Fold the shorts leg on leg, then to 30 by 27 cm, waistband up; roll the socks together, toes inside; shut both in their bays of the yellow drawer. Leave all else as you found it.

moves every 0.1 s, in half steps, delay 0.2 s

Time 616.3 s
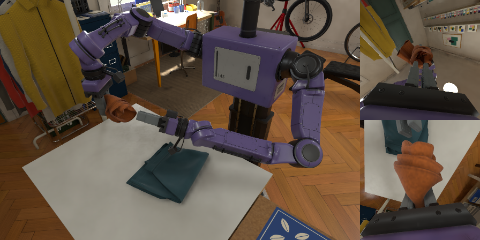C537 R433605407500600500482500402022e457554487 L461605401405473518498450413013e595636381

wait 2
E491500
E472500
E443500
E411500
E382500
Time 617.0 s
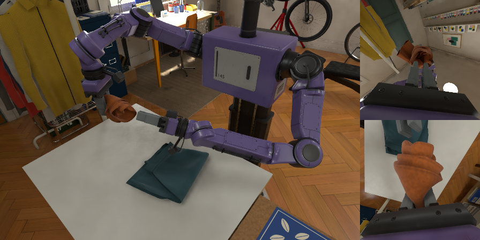C537 R433605407500600500482500402022e457554487 L461605401405473518498450413013e595636381

E359500
E343500
E335500
E335500
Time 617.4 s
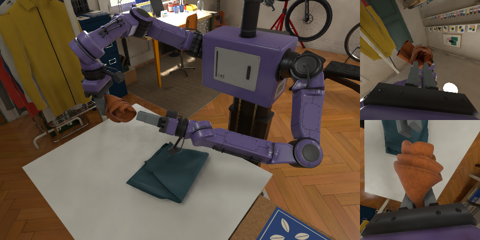C537 R433605407500600500482500402022e457554487 L461605401405473518498450413013e595636381

E344501
E362501
E387500
E417500
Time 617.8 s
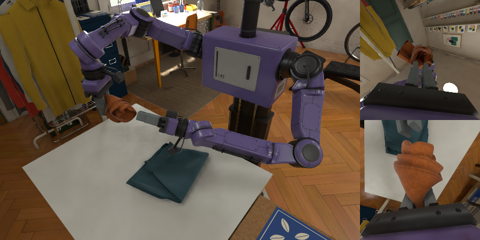C537 R433605407500600500482500402022e457554487 L461605401405473518498450413013e595636381

E450500
hold
hold
hold
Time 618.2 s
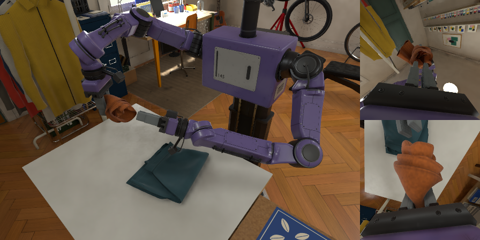C537 R433605407500600500482500402022e457554487 L461605401405473518498450413013e595636381

hold
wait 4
B498500500
B496500500
B495500500
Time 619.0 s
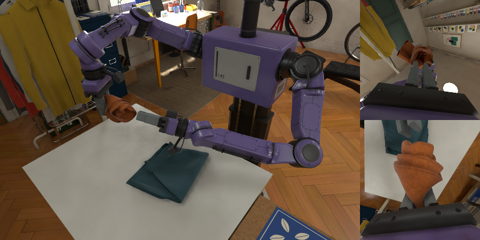C537 R433605407500600500482500402022e457554487 L461605401405473518498450413013e595636381

B494500500
B492500500
B491500500
B491500499
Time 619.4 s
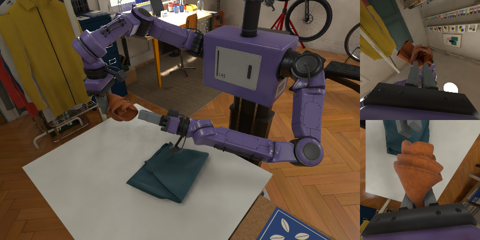C537 R435605409500600500482500402022e459554490 L463605403405473518498450413013e597636383

B490500499
B489500500
B489500500
B489500500
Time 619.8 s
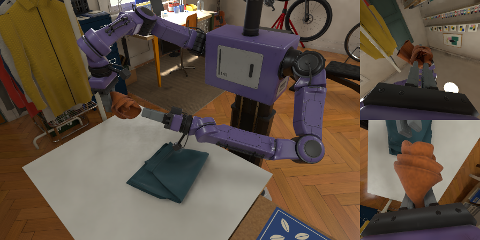C537 R437605412500600500482500402022e460554492 L465605406405473518497450413013e599636385

B490500500
B490500500
B490500499
B491500499
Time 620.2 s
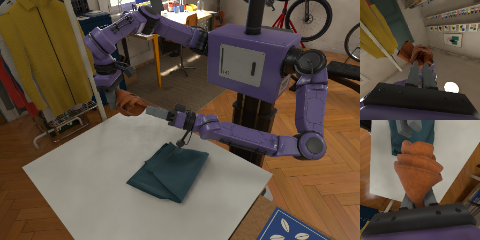C537 R441605416500600500482500402022e464554496 L468605410405473518497450413013e602636389

B492500500
B493500500
B494500500
B496500500
